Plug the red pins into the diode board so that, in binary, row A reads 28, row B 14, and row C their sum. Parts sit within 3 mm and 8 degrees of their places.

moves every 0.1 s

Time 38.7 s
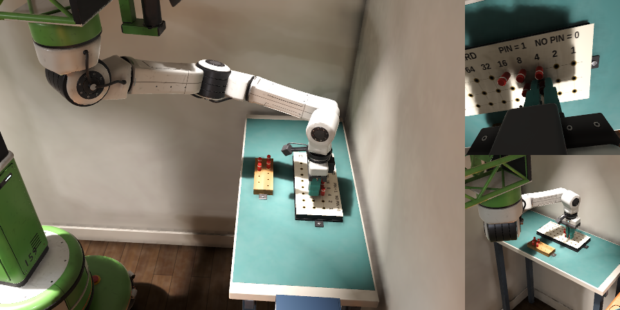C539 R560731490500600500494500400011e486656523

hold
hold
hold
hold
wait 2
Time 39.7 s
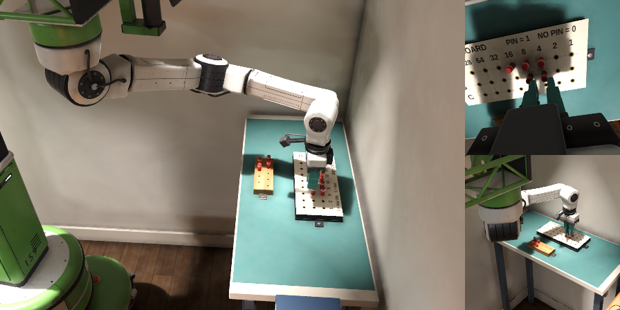C539 R558724491500600500494500400018e485653527

R471492521e475497530
R466496525e470498532
R464499527e466501531
R463500527e464503529
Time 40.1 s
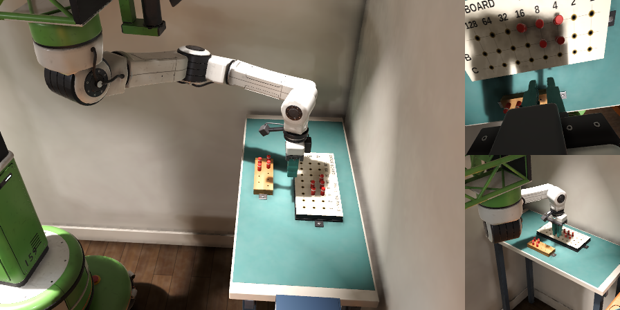C539 R543722502501600500494500400018e472653540

R463500527e464502526
R463500526e463501524
R465501525e463501521
R468503523e466502517
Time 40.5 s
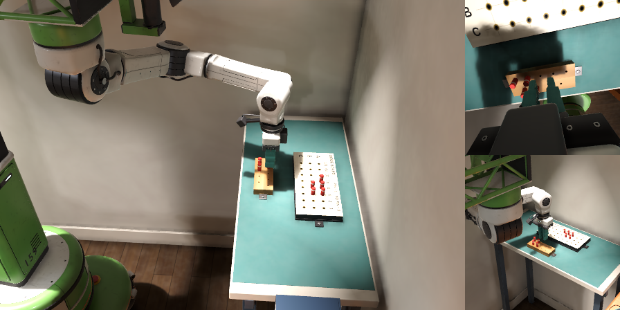C539 R527722513501600500494500400018e456654550

R476505517e475502511
R485507511
R493505505
hold
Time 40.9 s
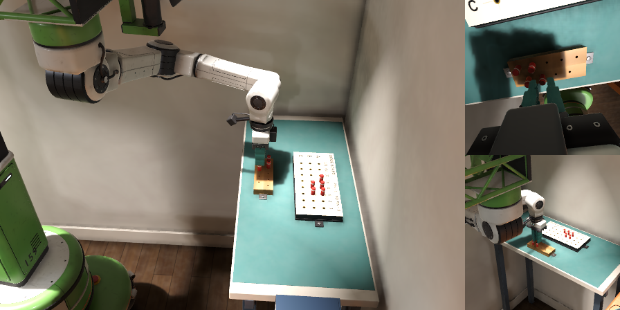C539 R522725517500600500494500400018e448655553

hold
hold
R500508500
R500516500
R500517500
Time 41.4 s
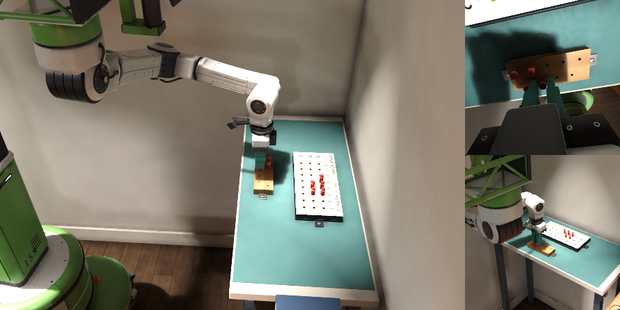C539 R522729517500600500494500400018e448657552

R499512500
R500506500
hold
R500500500
R500500500500500500482
hold
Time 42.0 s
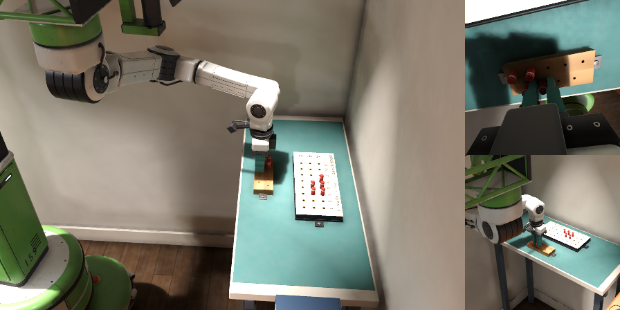C539 R522732517500600500494500400018e448659552

hold
hold
hold
R499499500
hold
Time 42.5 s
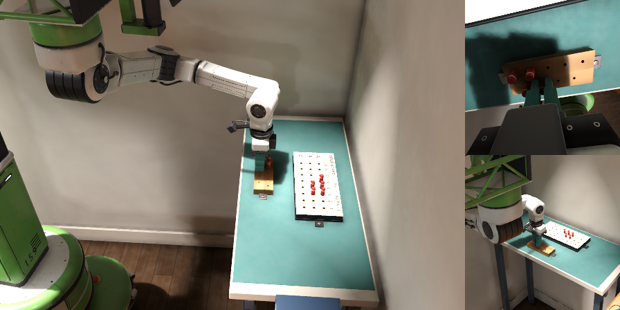C539 R522731517500600500494500400011e448659552

hold
hold
R500488500
R501477499
R504472496
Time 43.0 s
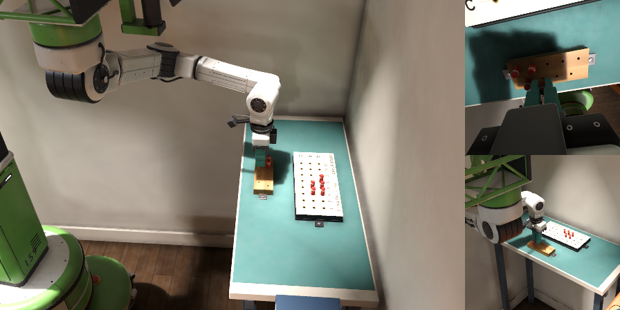C539 R522725517500600500494500400011e448656553

R510475489e515486499
R523482478e529488491
R534489469
R539495464
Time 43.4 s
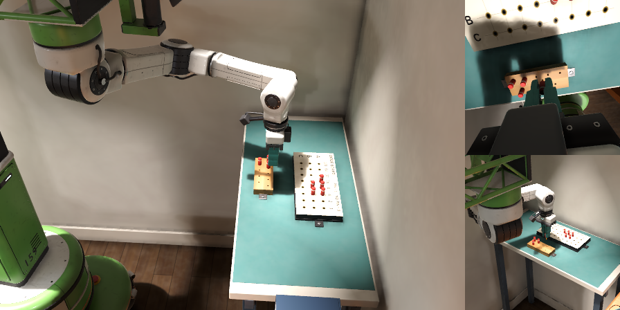C539 R531719509500600500494500400011e459652549

R539498463
R539500463
R539500463e539496467
R538502464e538495464
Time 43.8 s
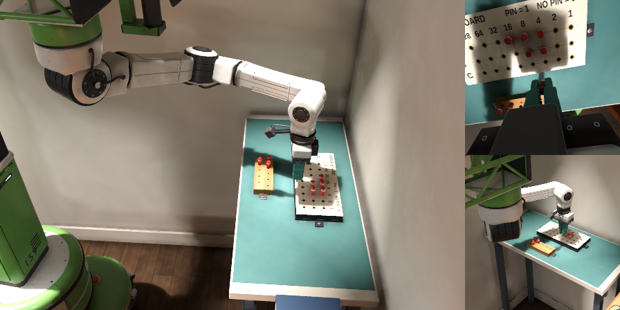C539 R550718491499600500494500400011e478652535

R536505467
R525514477
R513520488
R505515496
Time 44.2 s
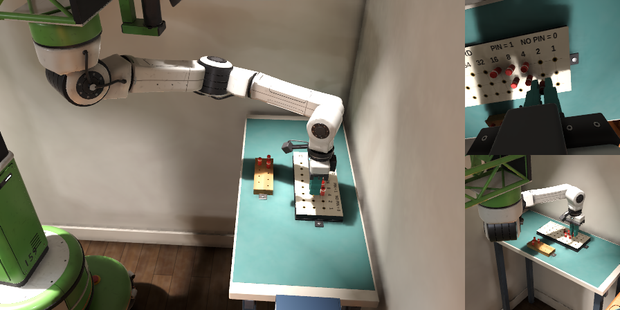C539 R559725483500600500494500400011e488653523

hold
hold
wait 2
R500502500
R500505500
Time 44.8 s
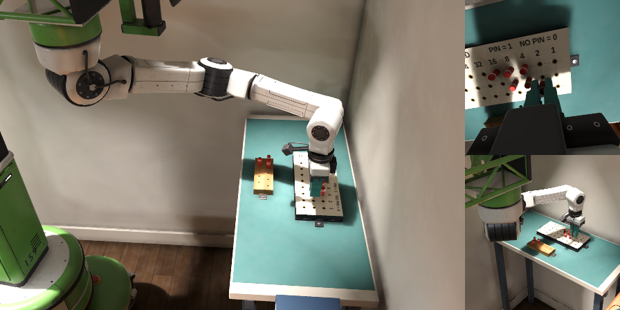C539 R559725483500600500494500400011e488654522

R500506500
R500506500
R500506500
R500507500
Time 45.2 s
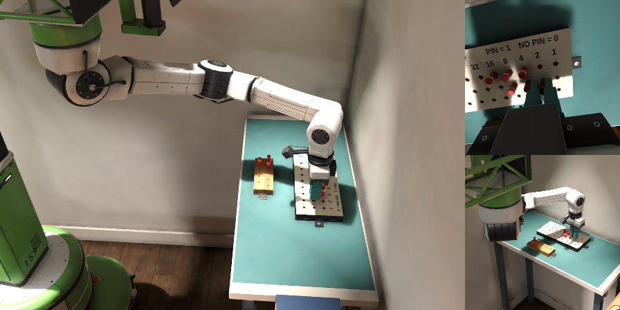C539 R560728483500600500494500400011e488656521

R500508500
R499508500
R499505500
hold
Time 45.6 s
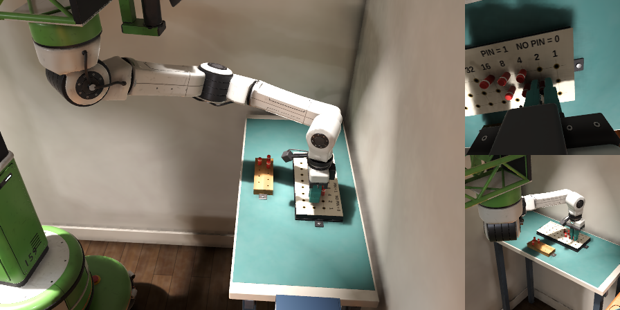C539 R560731483500600500494500400011e488657521

hold
R500501500500500500510
R500501500500500500507
hold
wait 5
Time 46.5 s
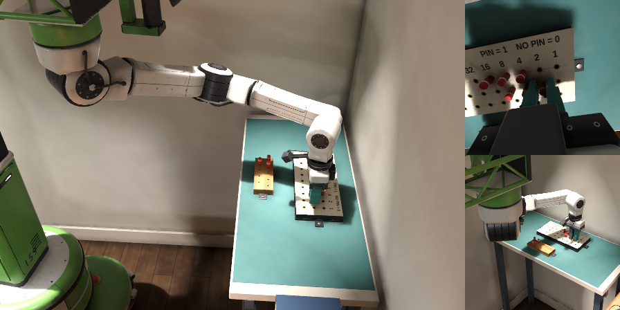C539 R560731483500600500494500400018e488657520

R500487500
R499476502e501486508
R492476510
R484485519
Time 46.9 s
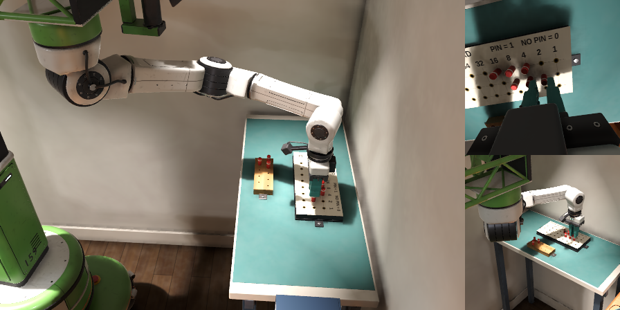C539 R558724484500600500494500400018e487653524

R477492528
R473496534
R471499536
R470499537e468499530
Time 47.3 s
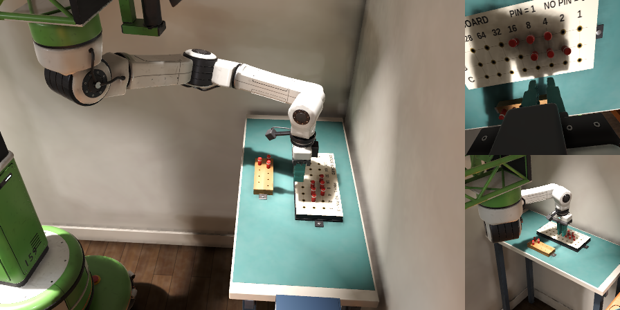C539 R549722496500600500494500400018e475654537

R470500537e467497528
R471500537
R472501534
R474502531
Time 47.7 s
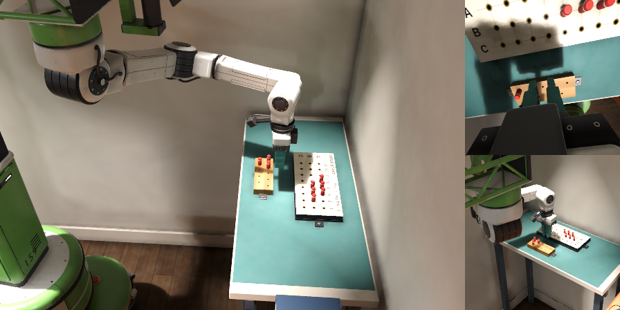C539 R536722511500600500494500400018e460654548

R481505523
R488507515
R495505507
hold
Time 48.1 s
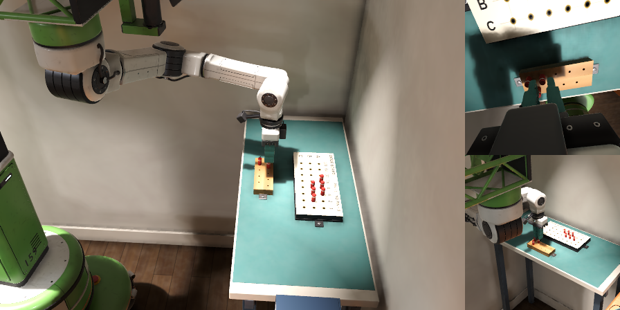C539 R529724520500600500494500400018e453655551

R500500500
hold
R500501500
R500508499
R499516499
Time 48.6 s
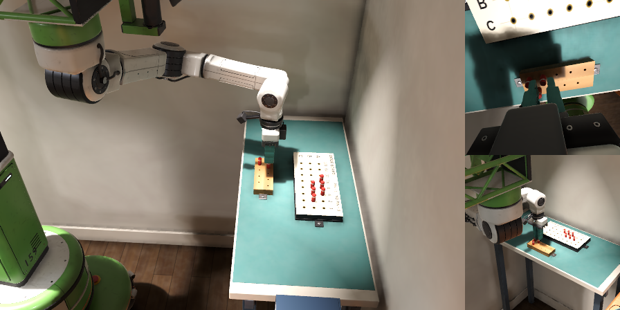C539 R529726520500600500494500400018e453656551

R499516500e501505498
R500511500
R500505500
R500502500
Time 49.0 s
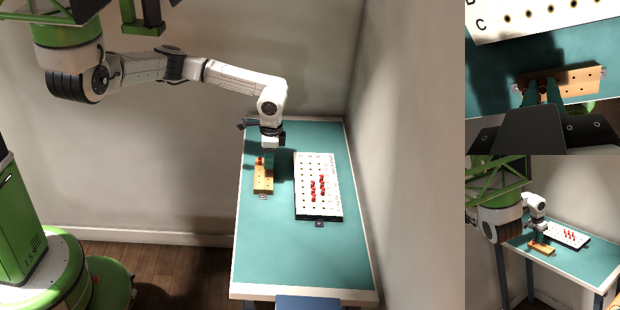C539 R529731520500600500494500400018e453658550

hold
R500500500500500500482
hold
hold
hold
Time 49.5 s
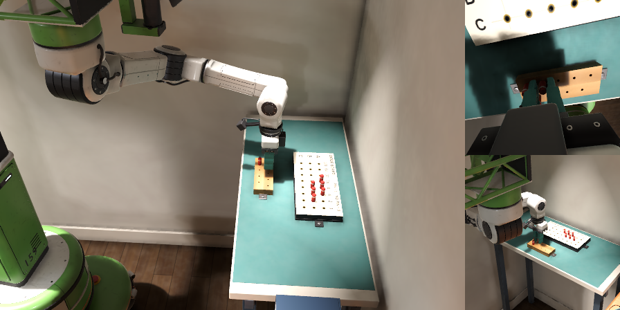C539 R529731520500600500494500400017e453658550

hold
hold
hold
hold
R500488500
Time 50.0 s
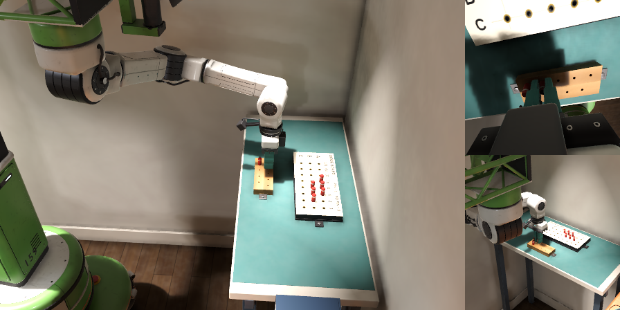C539 R529731520500600500494500400011e453658550

R501476499
R505472498
R513475495
R528482490
